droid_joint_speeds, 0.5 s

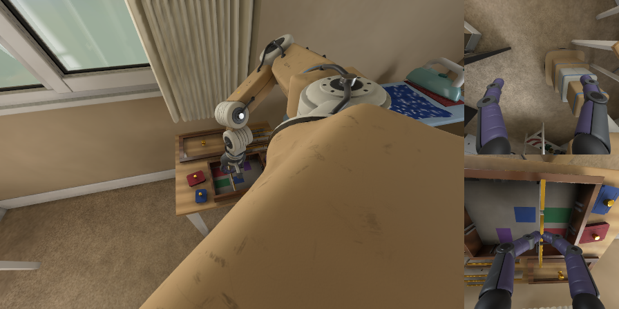R joints 80 61 -118 134 -64 -37 112, 237 -342 82, 13 -3 -99, 69 72 7, 0, tips 0 -8 145, 0 7 146. L joints 125 44 -107 122 -84 24 -105, 330 290 320, 0 0 -100, 0 -100 0, 126, tips 0 75 146, 0 -74 147. Torso joints 555. Base. Head -58 54. Camera 56 -63 655, 31 -50 -81, -85 -53 0

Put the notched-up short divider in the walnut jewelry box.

[-0.03, 0.13, 0.05, -0.21, 0.18, 0.33, -0.37, 1.00, 0.000, 0.000, 0.000, 0.000, 0.000, 0.000, 0.00, 0.00, 0.00, 0.00, 0.00, 0.00, 0.00, 0.00, 0.000, 0.000, 0.000, 0.000, 0.000, 0.000, 0.000, 0.000, 0.000, 0.000, 0.00, 0.00]
